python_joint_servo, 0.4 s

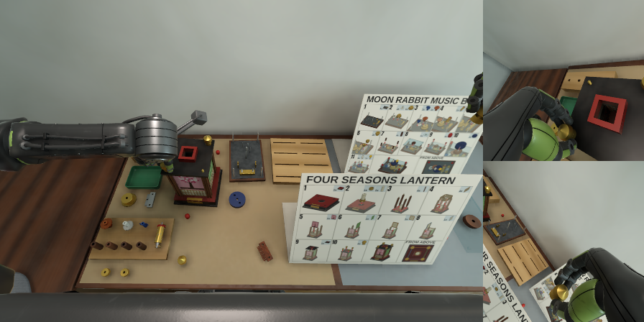R joints 93 95 -57 115 106 -85 1, 352 -396 455, 0 0 -100, 92 40 0, 18, tips 15 28 124, 24 61 125, 6 61 126, -10 43 56, -22 42 51. L joints 81 46 -96 128 48 -107 125, 410 206 214, -1 0 -100, -71 -71 0, 20, tips 15 -27 125, 24 -60 126, 6 -64 125, -10 -40 66, -22 -39 60. Torso joints 473. Base. Head 0 55. Camera 94 -2 681, 57 0 -82, 0 -100 0
right.servo_j([1.617, 1.656, -0.995, 2.008, 1.848, -1.479, 0.017])
right.gripper.move(0.018)
right.move_thumb(0.015, 0.028, 0.124)
right.move_index(0.024, 0.061, 0.125)
right.move_middle(0.006, 0.061, 0.126)
right.move_ring(-0.010, 0.043, 0.056)
right.move_little(-0.022, 0.042, 0.051)
left.servo_j([1.414, 0.795, -1.669, 2.241, 0.842, -1.873, 2.189])
left.gripper.move(0.020)
left.move_thumb(0.015, -0.027, 0.125)
left.move_index(0.024, -0.060, 0.126)
left.move_middle(0.006, -0.064, 0.125)
left.move_ring(-0.010, -0.040, 0.066)
left.move_little(-0.022, -0.039, 0.060)
torso.move(0.473)
base.move(0.000, 0.000, 0.000)
head.move(0.001, 0.960)

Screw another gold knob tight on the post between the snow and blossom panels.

right.servo_j([1.616, 1.658, -0.996, 2.011, 1.848, -1.478, 0.018])
right.gripper.move(0.003)
right.move_thumb(0.016, 0.036, 0.122)
right.move_index(0.023, 0.057, 0.124)
right.move_middle(0.006, 0.057, 0.125)
right.move_little(-0.021, 0.041, 0.052)
left.servo_j([1.457, 1.057, -1.746, 2.352, 0.681, -1.365, 1.558])
left.gripper.move(0.003)
left.move_thumb(0.016, -0.038, 0.123)
left.move_index(0.023, -0.057, 0.124)
left.move_middle(0.006, -0.058, 0.124)
left.move_ring(-0.010, -0.040, 0.062)
left.move_little(-0.021, -0.039, 0.057)
head.move(-0.002, 0.958)
